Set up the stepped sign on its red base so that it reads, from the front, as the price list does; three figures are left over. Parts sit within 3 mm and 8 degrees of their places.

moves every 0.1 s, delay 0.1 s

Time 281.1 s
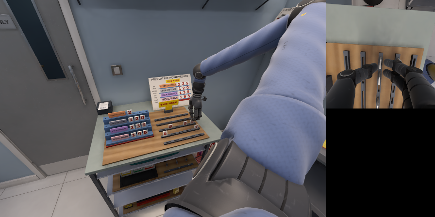C534 R556643439500600502530502404014t500482676i515518678m485517678e615493368 E449533

R500499498
hold
hold
hold
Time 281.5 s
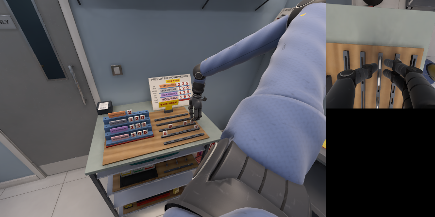C534 R556643439500600502530502404014t500482676i515518678m485517678e615493368 E449533

R500498499
R500499499
R499504500
R499509500
R499511500
R500510499
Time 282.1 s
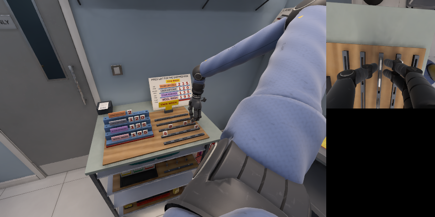C534 R556646440500600502530502404014t500482676i515518678m485517678e615495370 E449533

R500506498t500503499i500497499m500497499
R500502498t500499500i500499500m500499500
Rt500504499i500497499m500497499
R500499499t500507497i500494498m500494498
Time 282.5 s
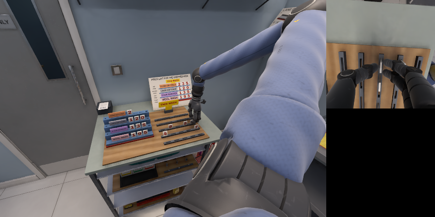C534 R556649440500600502530502404011t500483676i515516678m485516678e615497371 E449533

Rt500502501i500497501m500497501
Rt500502501i500497501m500497501
Rt500496502i500503501m500503501
Rt500504499i500497499m500497499
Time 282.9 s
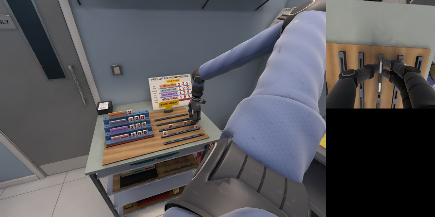C534 R556649440500600502530502404005t500486676i515513678m485513678e615497371 E449533

Rt500509496i500493497m500493497
Rt500512496i500490497m500490497
hold
hold
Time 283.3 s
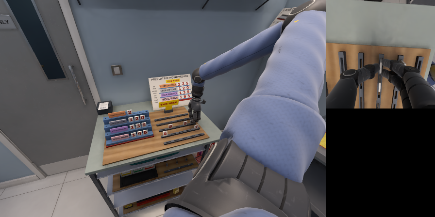C534 R556649440500600502530502404000t500488676i515511678m485511678e615497371 E449533

Rt500509496
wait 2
R500496499
R500493499
R500490498
R500488498
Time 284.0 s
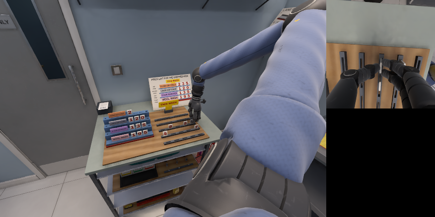C534 R556648440500600502530502404000t500488676i515511678m485511678e615497371 E449533

R499485498
R499483498
R500483499
R500481499
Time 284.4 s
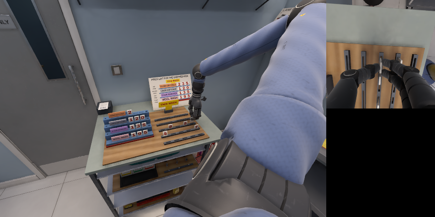C534 R555642440500600502530502404000t500488676i515511678m485511678e615493368 E449533

R496473498
R489465498499500500500
R475466497
R460475495
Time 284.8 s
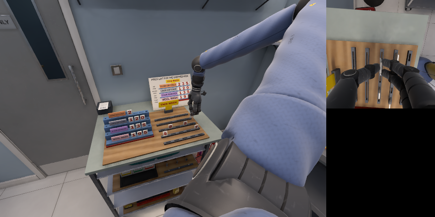C534 R552630439500600502530502404000t500488676i515511678m485511678e614488365 E449533

R449482495
R444486495
R442486494e474505524
R443485493e470501523
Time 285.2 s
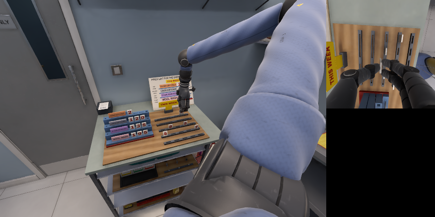C534 R530623438500600502529502404000t500488676i515511678m485511678e607488371 E449533

R443485493e467499522
R443485493e464497520
R443485494e461494518
R443485494e458492516
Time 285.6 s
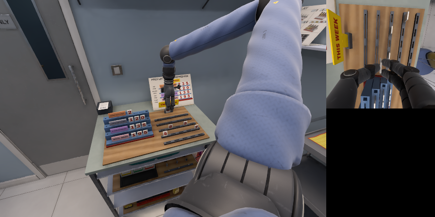C534 R505617435501600502529501404000t500488676i515511678m485511678e592485380 E449533

R442485494e456490514
R443485494e455490511
R443485495e454490509
R443485495e454491508
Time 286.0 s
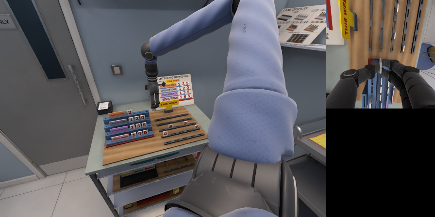C534 R480612433501600502530501404000t500488676i515511678m485511678e572479385 E449533

R445485495e454491506
R448488494
R459498495500501501500
R472508497
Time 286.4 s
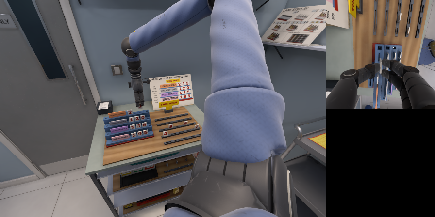C534 R457607431501600501529501404000t500488676i515511678m485511678e551474387 E449533

R486513499
R496513499
R501508499
R501502498
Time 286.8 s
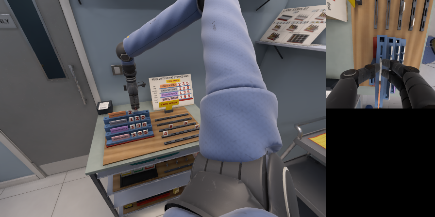C534 R452613431500600501529501404000t500488676i515511678m485511678e543476389 E449533

R500499498
hold
hold
R500499499
R500500499499499500500
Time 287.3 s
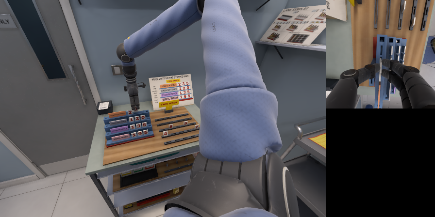C534 R452614431500600501529501404000t500488676i515511678m485511678e543477390 E449533

R500502498497499500500
R500503498497500500500
R500503499497500499500
R500503499
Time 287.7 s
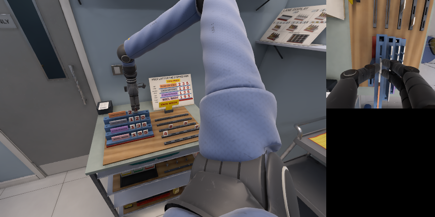C534 R451615430500600498529498404000t500488676i515511678m485511678e543478391 E449533

R500504498
R500504498
R500503498
R500502498
